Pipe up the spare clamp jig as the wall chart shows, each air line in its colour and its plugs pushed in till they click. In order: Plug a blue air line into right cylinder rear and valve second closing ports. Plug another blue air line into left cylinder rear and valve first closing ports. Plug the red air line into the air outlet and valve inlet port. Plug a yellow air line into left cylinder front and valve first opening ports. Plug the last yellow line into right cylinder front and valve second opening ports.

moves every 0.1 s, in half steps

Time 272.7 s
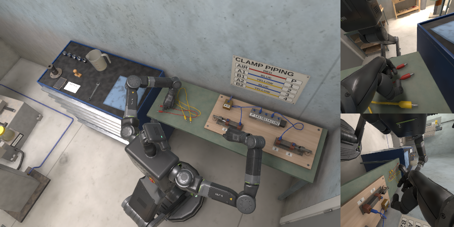C561 R531841391508579561401500512011t517529607i518566608m506544575r490540566l479539560e536833295 L419895478466594510528500596008t518469606i518437608m506457574r490459566l479461560e379820480

L494522501
L498516498
L498512498
L498508500
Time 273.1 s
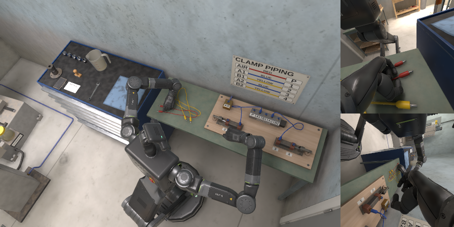C561 R531841391508579561401500512011t517529607i518566608m506544575r490540566l479539560e536833295 L419899478466594510528500596008t518469606i518437608m506457574r490459566l479461560e379823481

hold
hold
Lt500497500i500503500
Lt500495500i500505500
hold
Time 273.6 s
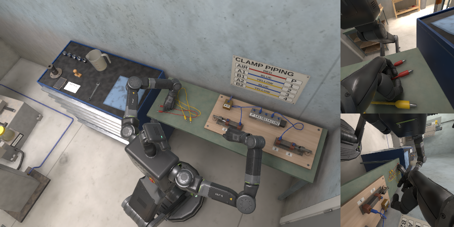C561 R531841391508579561401500512011t517529607i518566608m506544575r490540566l479539560e536833295 L419900478466594510528500596004t518467606i518439608m506457574r490459566l479461560e379823481

Li501505500
Li501505500
Lt500499500i501505500
Lt500498500i500505500
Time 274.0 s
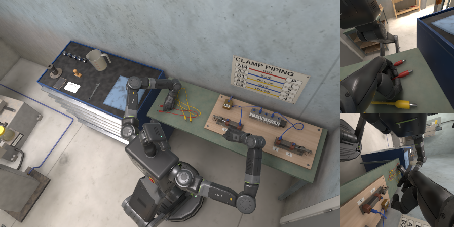C561 R531841391508579561401500512011t517529607i518566608m506544575r490540566l479539560e536833295 L419900478466594510528500596000t518464606i519445608m506457574r490459566l479461560e379823481

Lt500497500i500505499
Lt500497500i501505499
Lt500496500i501505499
Lt500498499i501505498
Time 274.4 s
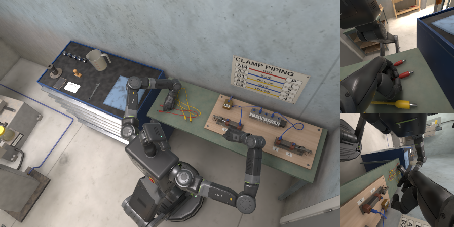C561 R531841391508579561401500512011t517529607i518566608m506544575r490540566l479539560e536833295 L419900478466594510528500596000t517463607i519447609m506457574r490459566l479461560e379823481

Lt501495497i501505496
Lt501489494i502510493m500500497r500500497l500500497
Lt501488493i502511492
Lm500500497r500500497l501500497
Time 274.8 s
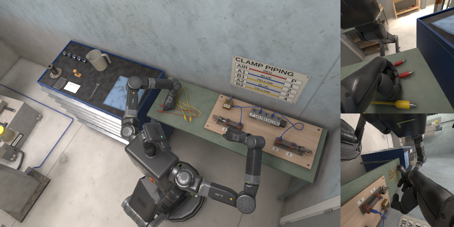C561 R531841391508579561401500512011t517529607i518566608m506544575r490540566l479539560e536833295 L419900478466594510528500596000t517462607i519448608m506457572r490459563l479461557e379823481

Lm500500497r500500497l501499498
Lm500500497l501499498
Lt501488493i502511492m500500497r500500497l500500498
Lm500500497r500500497l500500498
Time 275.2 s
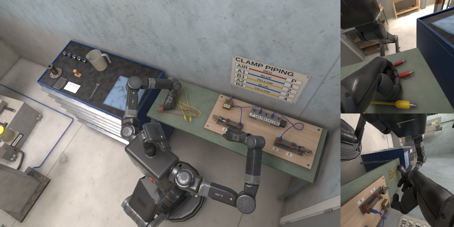C561 R531841391508579561401500512011t517529607i518566608m506544575r490540566l479539560e536833295 L419900478466594510528500596000t518462607i519448608m507456569r490459561l479460555e379823481

Lt501487493i502512492m500500497l500500498
Lt501489494i502511493m500500497r500499497l500499498
L500494498m500500497l500499498
L500486498
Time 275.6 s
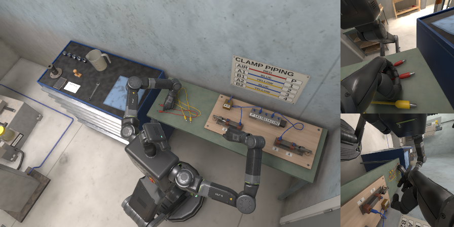C561 R531841391508579561401500512011t517529607i518566608m506544575r490540566l479539560e536833295 L419900478466594510528500596000t517462607i519449608m507456565r490459557l479459552e379823481

L500472498m500499498r499499499l500499499
L502456498l500499499
L510438495502498498500m500499499r500499499e493468495
L515426492501496494500r500499499e493464495
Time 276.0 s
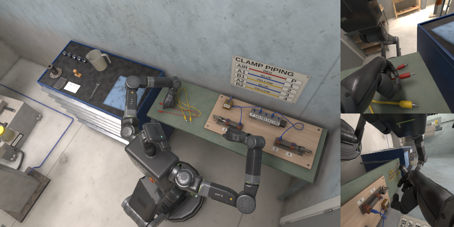C561 R531841391508579561401500512011t517529607i518566608m506544575r490540566l479539560e536833295 L420891477467594510527499596000t517462607i519449608m507455563r490458556l478458551e378819480

L523414492501494488500e485462491
L527412489502492480500e477462490
L529414487501490474500e469464489
L529414487503486468500
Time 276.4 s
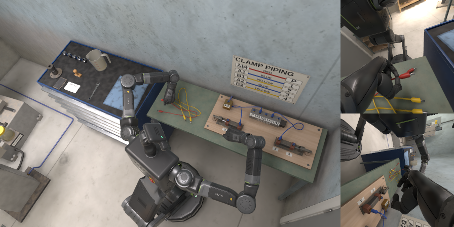C561 R531841391508579561401500512011t517529607i518566608m506544575r490540566l479539560e536833295 L427873475479597510522494597000t517462607i519449608m507455563r490457556l478458551e373811478

L529414487502486464500
L527418487503486466500t502487492i503511492
L531418485503486466500t501488493i502510493e465478487
L531420485502484464500e462478486
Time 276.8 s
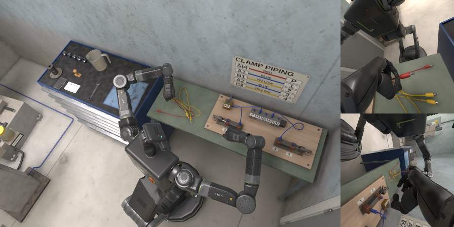C561 R531841391508579561401500512011t517529607i518566608m506544575r490540566l479539560e536833295 L434856472504599512509488599000t517462607i519449608m507455563r490457556l478458551e365806476

L531418485502484464500e465484487
L529418485502486464500t502487492i502511492e469488489
L531418487504486463500t502488493i502510493e473488489
L533420487504486463500t502487492i502511492e479490490
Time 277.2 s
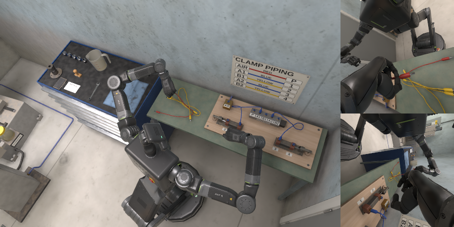C561 R531841391508579561401500512011t517529607i518566608m506544575r490540566l479539560e536833295 L442838470528594517494484599000t517462607i519449608m507455563r490457556l478458551e358803473

L535422487502486464500t501488493i502510493e479490490
L537424486502486464500e485490491
L539424488504486463500e487490491
L541426488504486463500t502486492i503512492e491490493
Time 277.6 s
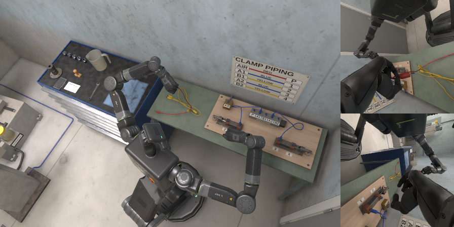C561 R531841391508579561401500512011t517529607i518566608m506544575r490540566l479539560e536833295 L452822467550583523480485597000t517462607i519449608m507455563r490457556l478458551e354800471

L543424488502484464500t502484490i503514490e493490493
L543426488502484464500t502486492i503512492r500499500e495492494
L545426490504486461500t502484490i503514490e497490494
L545426488504486461500t503482488i504516488e499488494
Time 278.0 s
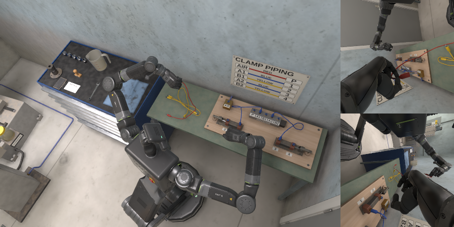C561 R531841391508579561401500512011t517529607i518566608m506544575r490540566l479539560e536833295 L462805466567567532465490593000t517462607i519449608m507455563r490457556l478458551e354798469

L543428488504486463500t503480486i504518486e501488494
L541428488505488465500t504478484i505519484e505486493
L535428491505490467500t504477483i505520484e505482491
L527426493503490472500
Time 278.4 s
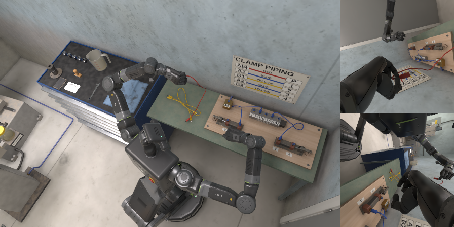C561 R531841391508579561401500512011t517529607i518566608m506544575r490540566l479539560e536833295 L472789464578547541455497589000t517462607i519449608m507455563r490457556l478458551e355794468

L516428496506494475500
L506428497506498481500t503480487i504517487
L500428498506498483500t502483490i503514490m500499499e507482489
L498428498507500485500t502488493i502511493r500500499l500500499e505480487
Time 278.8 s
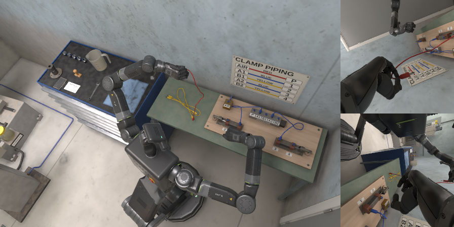C561 R531841391508579561401500512011t517529607i518566608m506544575r490540566l479539560e536833295 L475775463582535544452500588000t517462607i519449608m507455563r490457556l478458551e357791466

L496428500507500487500
L496426498509500487500
L496428498509500485500m500501501
L496428500507500485500r500500501l500500501
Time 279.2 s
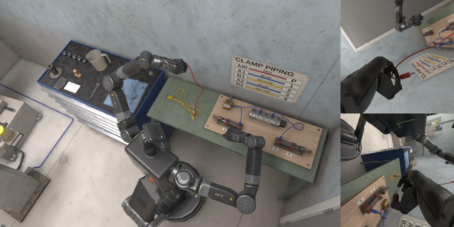C561 R531841391508579561401500512011t517529607i518566608m506544575r490540566l479539560e536833295 L474759463585524546452500588000t518462608i520449608m507454562r490457555l478458550e360787464

L498428500507500487500
L498428500507500487500
L496436500507500487500l501500500
L496446500505500489500t502486492i502511492
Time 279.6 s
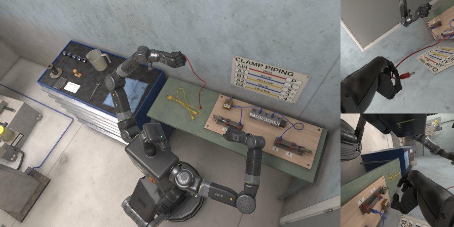C561 R531841391508579561401500512011t517529607i518566608m506544575r490540566l479539560e536833295 L474742463587513547453500588000t518462608i520449608m507455563r490457556l478458551e364784463

L496460500503500492500t502488493i502511493
L498474498501500494500
L498488500
L496494500
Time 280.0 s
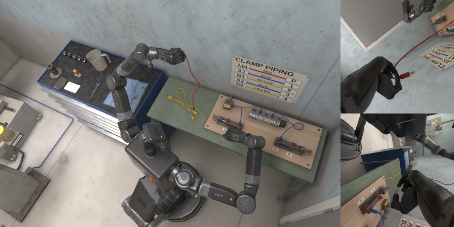C561 R531841391508579561401500512011t517529607i518566608m506544575r490540566l479539560e536833295 L475736463588508547453500588000t517462608i519449608m507455563r490457556l478458551e367783462

hold
hold
hold
hold
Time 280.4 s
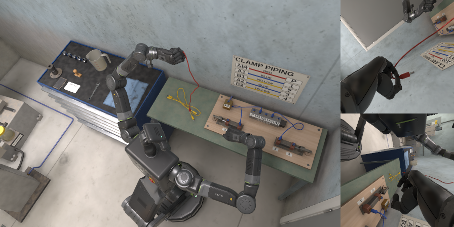C561 R531841391508579561401500512011t517529607i518566608m506544575r490540566l479539560e536833295 L474736463588508547453500588000t517462608i519449608m507455563r490457556l478458551e366783462

hold
L496498500
hold
hold
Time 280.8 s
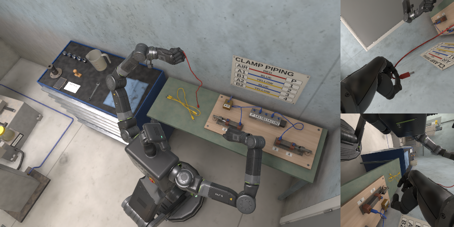C561 R531841391508579561401500512011t517529607i518566608m506544575r490540566l479539560e536833295 L474736463588508547453500588000t517462608i519449608m507455563r490457556l478458551e366783462

hold
hold
hold
hold
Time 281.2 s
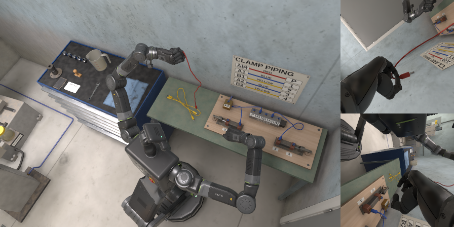C561 R531841391508579561401500512011t517529607i518566608m506544575r490540566l479539560e536833295 L474736463588508547453500588000t517462608i519449608m507455563r490457556l478458551e366783462

hold
hold
hold
hold
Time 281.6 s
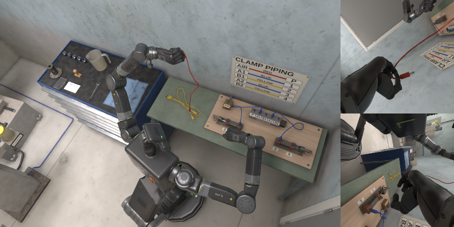C561 R531841391508579561401500512011t517529607i518566608m506544575r490540566l479539560e536833295 L474736463588508547453500588000t517462608i519449608m507455563r490457556l478458551e366783462

hold
hold
hold
hold
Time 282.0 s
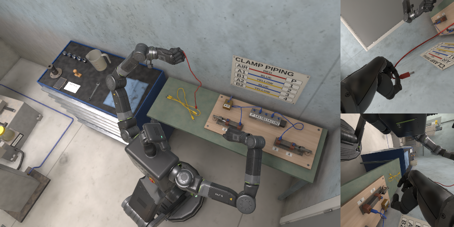C561 R531841391508579561401500512011t517529607i518566608m506544575r490540566l479539560e536833295 L474736463588508547453500588000t517462608i519449608m507455563r490457556l478458551e366783462

hold
hold
hold
hold
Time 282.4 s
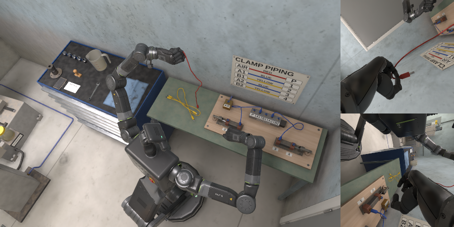C561 R531841391508579561401500512011t517529607i518566608m506544575r490540566l479539560e536833295 L474736463588508547453500588000t517462608i519449608m507455563r490457556l478458551e366783462

hold
hold
hold
hold
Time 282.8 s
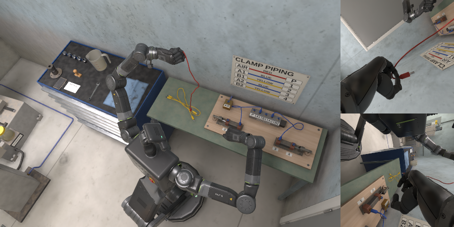C561 R531841391508579561401500512011t517529607i518566608m506544575r490540566l479539560e536833295 L474736463588508547453500588000t517462608i519449608m507455563r490457556l478458551e366783462

hold
hold
hold
hold
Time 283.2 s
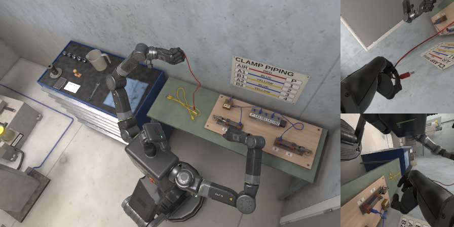C561 R531841391508579561401500512011t517529607i518566608m506544575r490540566l479539560e536833295 L474736463588508547453500588000t517462608i519449608m507455563r490457556l478458551e366783462

hold
hold
hold
hold
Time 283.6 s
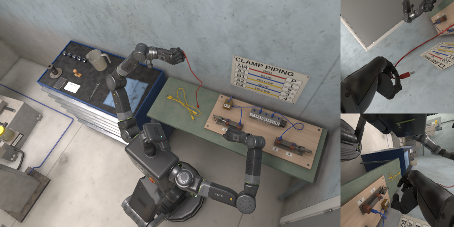C561 R531841391508579561401500512011t517529607i518566608m506544575r490540566l479539560e536833295 L474736463588508547453500588000t517462608i519449608m507455563r490457556l478458551e366783462

hold
hold
hold
hold
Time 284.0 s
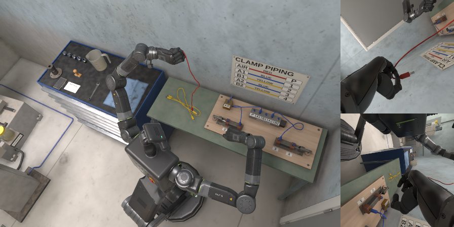C561 R531841391508579561401500512011t517529607i518566608m506544575r490540566l479539560e536833295 L474736463588508547453500588000t517462608i519449608m507455563r490457556l478458551e366783462

hold
hold
hold
hold
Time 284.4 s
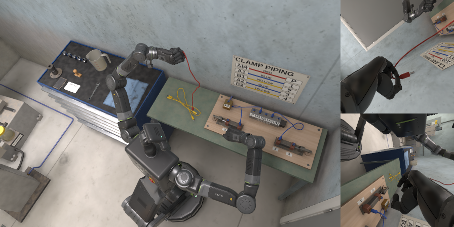C561 R531841391508579561401500512011t517529607i518566608m506544575r490540566l479539560e536833295 L474736463588508547453500588000t517462608i519449608m507455563r490457556l478458551e366783462

hold
hold
hold
hold
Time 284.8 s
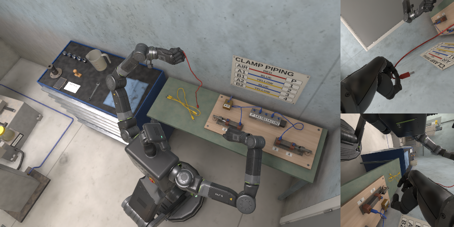C561 R531841391508579561401500512011t517529607i518566608m506544575r490540566l479539560e536833295 L474736463588508547453500588000t517462608i519449608m507455563r490457556l478458551e366783462

hold
hold
hold
hold
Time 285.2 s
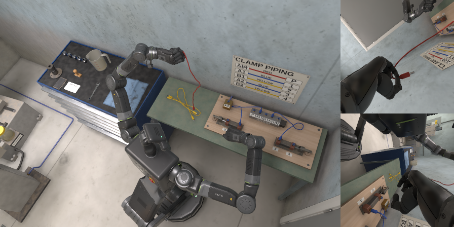C561 R531841391508579561401500512011t517529607i518566608m506544575r490540566l479539560e536833295 L474736463588508547453500588000t517462608i519449608m507455563r490457556l478458551e366783462

hold
hold
hold
R490500505500502500500 L498504500500500504500
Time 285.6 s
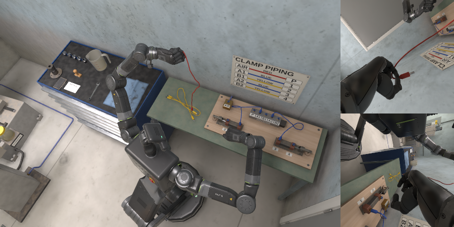C561 R531841391508579561401500512011t517529607i518566608m506544575r490540566l479539560e536833295 L474736463588508547453500588000t517462608i519449608m507455563r490457556l478458551e366783462

R479504514500504498500 L500512502497500508500
R466508525502508498500 L500518502493500513500
R453512535504512498500 L500524502490500517500
R440516544506516497500 L498532500488500523500
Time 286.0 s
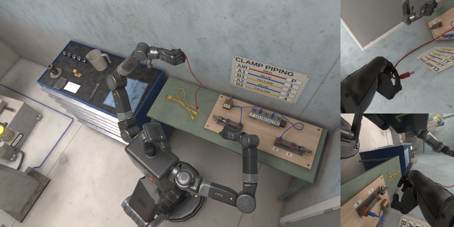C561 R527842395511578561401501516011t517529607i518566608m506544575r490540566l479539560e537833296 L475740463587516547453500588000t517462608i519449608m507455563r490457556l478458551e368782462

R430518549506518497500 L498538498487498527500
R427518553506518497500 L498540500485498530500
R427518553506518497500 L498540500483500532500
R427518553508520497500e512490541 L498542502483500532500
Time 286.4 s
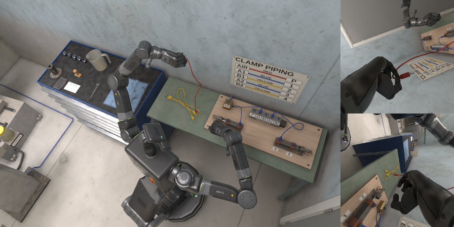C561 R513847405521576562404503529011t517529607i518566608m506544575r490540566l479539560e539834302 L475749463581538544452500588000t517462608i519449608m507455563r490457556l478458551e371780461

R427520553508520497500 L500540502485500530500
R425518554506518497500 L500534500486500525500
R425520556506518497500 L498528500488500521500
R427520555508520497500 L498520500491500515500
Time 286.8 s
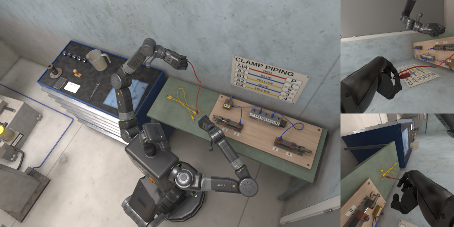C561 R496852418533572561410503544011t517529607i518566608m506544575r490540566l479539560e541831316 L475759463570560538452500588000t517462608i519449608m507455563r490457556l478458551e376779460

R427520553508520497500 L498512500495500509500
R425518554506520495500 L498504498498500504500
R427518553506518495500
R427518553508518497500
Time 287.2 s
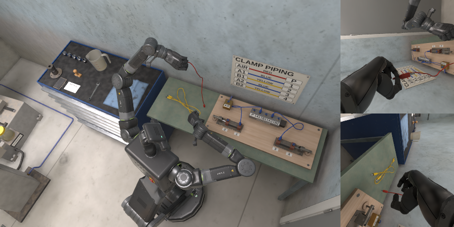C561 R483855428542569559417503555011t517529607i518566608m506544575r490540566l479539560e541831341 L475761464567564537452500588000t517462608i519449608m507455563r490457556l478458551e377779460

R427520553508520497500e463506630
R429520553506520495500
R429518553506520495500
R429518553506518497500
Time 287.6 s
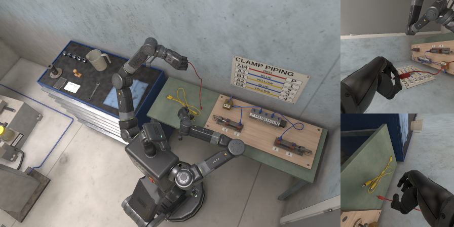C561 R466861442552566554427502568011t517529607i518566608m506544575r490540566l479539560e530833368 L475761464567564537452500588000t517462608i519449608m507455563r490457556l478458551e377779460

R431520551506518497500
R438518544506516495500
R447514537506514495500
R464508526504510498500
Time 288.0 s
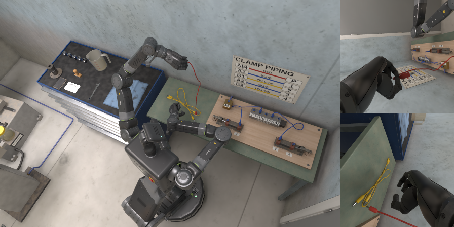C561 R453865452560562550436501577011t517529607i518566608m506544575r490540566l479539560e515835387 L474761464568564537452500588000t517462608i519449608m507455563r490457556l478458551e377779460

R477504514502506500500
R490502505502502500500
hold
hold
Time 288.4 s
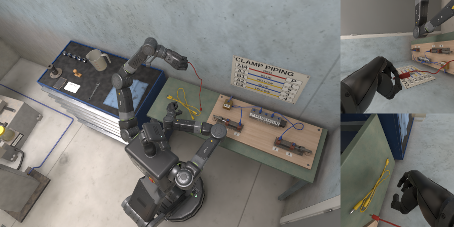C561 R450866454562562549438501578011t517529607i518566608m506544575r490540566l479539560e511836390 L474761464568564537452500588000t517462608i519449608m507455563r490457556l478458551e378779460

hold
hold
hold
R502496496 L501498494
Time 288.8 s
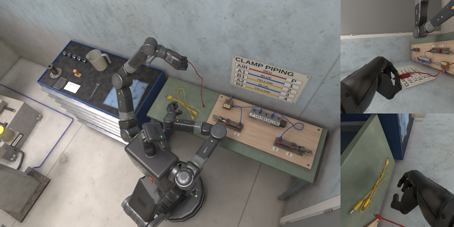C561 R450866454562562549438501578011t517529607i518566608m506544575r490540566l479539560e511836390 L474761464568564537452500588000t517462608i519449608m507455563r490457556l478458551e378779460

R504496496 L503498492
hold
hold
hold
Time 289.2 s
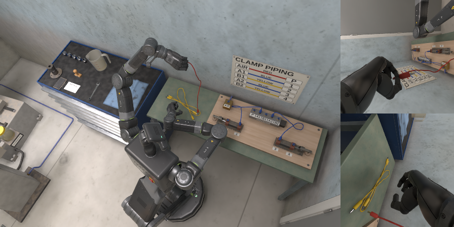C561 R450865454562562549438501578011t517529607i518566608m506544575r490540566l479539560e511836390 L475761463568564537452500588000t517462608i519449608m507455563r490457556l478458551e378779460

hold
hold
hold
hold
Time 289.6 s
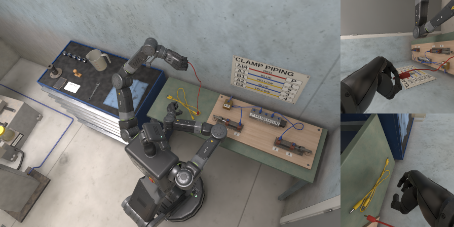C561 R450865454562562549438501578011t517529607i518566608m506544575r490540566l479539560e511836390 L475761463568564537452500588000t517462608i519449608m507455563r490457556l478458551e378779460

hold
hold
hold
hold
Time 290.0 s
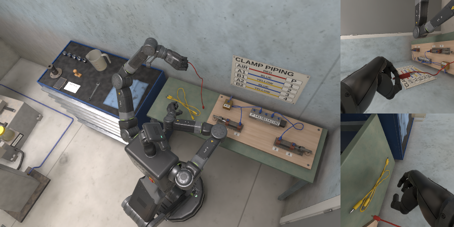C561 R450865454562562549438501578011t517529607i518566608m506544575r490540566l479539560e511836390 L475761463568564537452500588000t517462608i519449608m507455563r490457556l478458551e378779460

hold
hold
hold
hold
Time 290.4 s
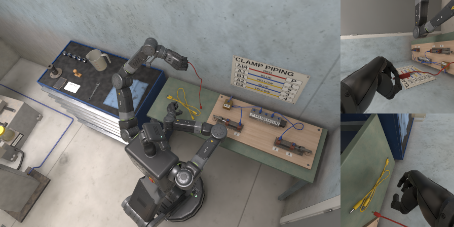C561 R450865454562562549438501578011t517529607i518566608m506544575r490540566l479539560e511836390 L475761463568564537452500588000t517462608i519449608m507455563r490457556l478458551e378779460

hold
hold
hold
hold
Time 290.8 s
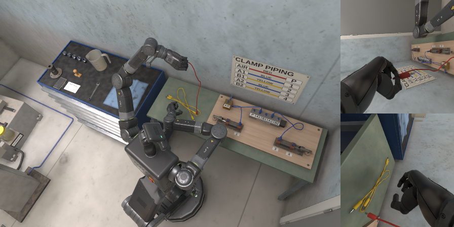C561 R450865454562562549438501578011t517529607i518566608m506544575r490540566l479539560e511836390 L475761463568564537452500588000t517462608i519449608m507455563r490457556l478458551e378779460

hold
hold
hold
hold
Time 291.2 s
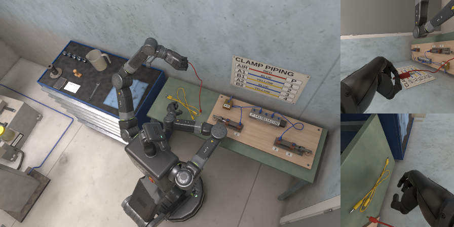C561 R450865454562562549438501578011t517529607i518566608m506544575r490540566l479539560e511836390 L475761463568564537452500588000t517462608i519449608m507455563r490457556l478458551e378779460

hold
hold
hold
hold
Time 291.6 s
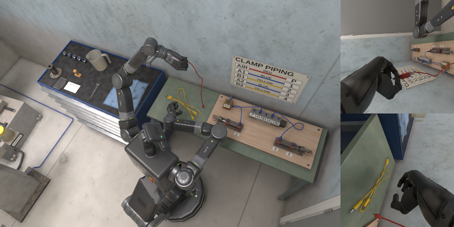C561 R450865454562562549438501578011t517529607i518566608m506544575r490540566l479539560e511836390 L475761463568564537452500588000t517462608i519449608m507455563r490457556l478458551e378779460

hold
hold
hold
hold
